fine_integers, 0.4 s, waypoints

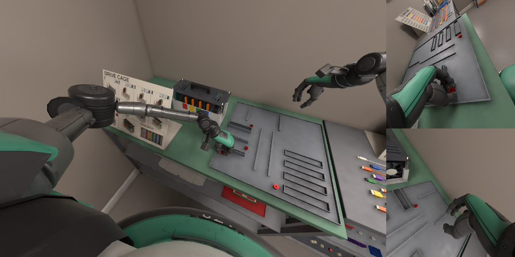R 610 -274 236, 0 -1 -100, 96 27 -1, 28, tips 15 25 124, 24 68 125, 7 68 125, -10 40 66, -21 39 60. L 418 -20 27, 0 0 -100, -16 99 0, 10, tips 15 -34 124, 24 -58 125, 6 -61 126, -10 -40 64, -21 -39 58. Base. Head 17 49. Camera 86 22 570, 61 19 -77, 28 -96 -1
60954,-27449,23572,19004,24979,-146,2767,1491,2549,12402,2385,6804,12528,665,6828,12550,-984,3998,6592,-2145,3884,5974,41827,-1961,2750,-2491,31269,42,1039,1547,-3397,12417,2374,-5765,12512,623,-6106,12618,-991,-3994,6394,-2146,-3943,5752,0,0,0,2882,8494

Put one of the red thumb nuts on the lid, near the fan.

60942,-27440,23585,19003,24978,-146,2762,1507,2501,12403,2379,6737,12525,662,6808,12554,-990,4004,6565,-2104,3932,5943,41760,-1985,3954,-2498,31276,34,0,1572,-4205,12208,2274,-5465,12412,623,-5506,12318,-989,-3990,5959,-2046,-4043,5552,4,-14,-2,2874,8468
